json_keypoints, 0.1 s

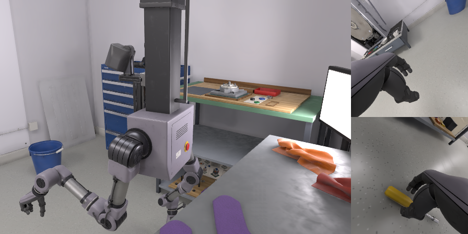R 82 -343 40, 11 -18 -98, -52 83 -21, 47, tips 15 16 124, 23 78 126, 5 78 125, -11 40 66, -27 38 60. L 520 250 460, 0 0 -100, -100 -9 0, 54, tips 15 -12 125, 24 -82 125, 5 -81 125, -11 -40 66, -27 -38 59. Base. Camera -484 995 1243, 38 -88 -29, -92 -40 1
{"right": {"points": [68.7, -321.8, 157.5, 99.0, -370.7, 47.0, 64.5, -315.2, 33.2], "thumb": [15.1, 16.0, 124.1], "index": [23.3, 77.6, 125.5], "middle": [5.0, 77.8, 125.4], "ring": [-11.3, 40.1, 66.1], "little": [-27.0, 37.6, 59.5]}, "left": {"points": [519.1, 250.0, 579.6, 482.8, 246.6, 459.5, 556.5, 252.9, 459.8], "thumb": [14.6, -12.4, 124.8], "index": [23.6, -81.7, 125.3], "middle": [5.0, -81.2, 125.2], "ring": [-11.3, -39.8, 65.8], "little": [-27.0, -37.5, 59.3]}, "base": [0.0, 0.0, 0.000]}

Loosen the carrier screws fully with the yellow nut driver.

{"right": {"points": [66.3, -323.5, 142.5, 96.5, -372.3, 32.0, 62.3, -317.0, 18.2], "thumb": [15.2, 15.8, 124.1], "index": [23.4, 77.8, 125.6], "middle": [5.0, 78.0, 125.4], "ring": [-11.3, 40.1, 66.2], "little": [-27.1, 37.6, 59.6]}, "left": {"points": [519.2, 250.0, 579.4, 482.8, 246.5, 459.3, 556.5, 252.8, 459.6], "thumb": [14.6, -12.2, 124.3], "index": [23.6, -81.7, 125.2], "ring": [-11.5, -40.0, 65.6], "little": [-27.3, -37.6, 59.1]}}
